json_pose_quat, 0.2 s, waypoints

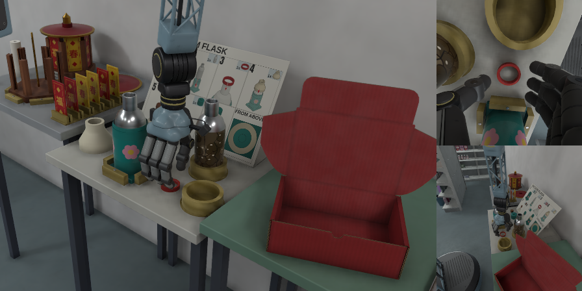R 566 -212 12, -3 1 -100, -96 27 3, 62, tips 0 -44 176, 30 42 178, 0 41 178, -30 42 178. Camera -378 -562 622, 86 21 -47, 27 -96 6
{"arm": {"position": [0.566, -0.212, 0.012], "rotation": [0.007, 0.605, -0.796, -0.012], "gripper": 0.062, "thumb": [0.000, -0.044, 0.176], "index": [0.030, 0.042, 0.178], "middle": [0.000, 0.041, 0.178], "ring": [-0.030, 0.042, 0.178]}}

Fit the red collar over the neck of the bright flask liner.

{"arm": {"position": [0.567, -0.211, -0.007], "rotation": [0.007, 0.605, -0.796, -0.011], "gripper": 0.057, "thumb": [0.000, -0.040, 0.176], "index": [0.030, 0.038, 0.178], "middle": [0.000, 0.038, 0.178], "ring": [-0.030, 0.038, 0.178]}}
